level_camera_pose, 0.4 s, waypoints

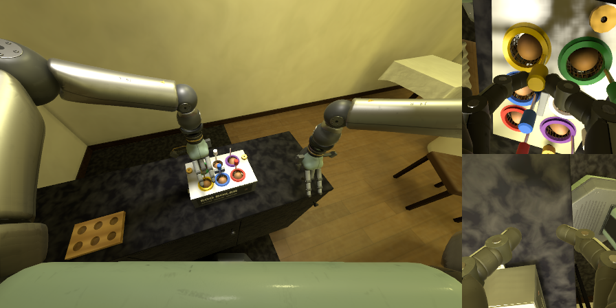R 303 575 349, 2 100 0, 20 0 -98, 34, tips 0 -27 145, 23 101 130, 0 25 147, -23 101 131. L -120 543 353, 6 98 -18, -38 19 90, 11, tips 0 13 142, 23 -78 145, 0 -16 146, -23 -78 145. Base. Head 0 52. Camera 1613, 0 79 62, 100 0 0
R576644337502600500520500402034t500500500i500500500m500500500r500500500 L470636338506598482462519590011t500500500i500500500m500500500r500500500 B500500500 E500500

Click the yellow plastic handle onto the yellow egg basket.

R576644337501600500520500402035i500502499r500502498 L470636338506598482462519590000t500472484i500499500m500548463
